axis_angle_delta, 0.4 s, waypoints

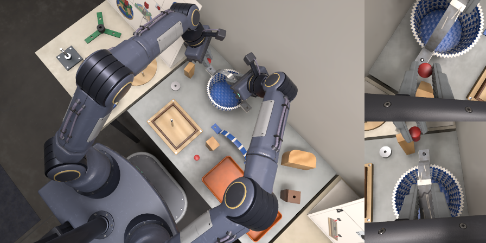R 623 70 973, 0 58 -82, 100 0 0, 17. L 611 180 962, 19 -36 -91, -88 -47 0, 20. Base. Camera 280 -59 1805, 14 15 -98, 75 -66 0

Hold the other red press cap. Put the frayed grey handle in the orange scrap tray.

right position: -1.2 -1.5 4.0; rotation: -0.69 -0.72 -0.09 0.1; gripper: 0.0
left position: -1.8 1.5 2.4; rotation: 0.72 0.66 -0.21 0.1; gripper: 0.0
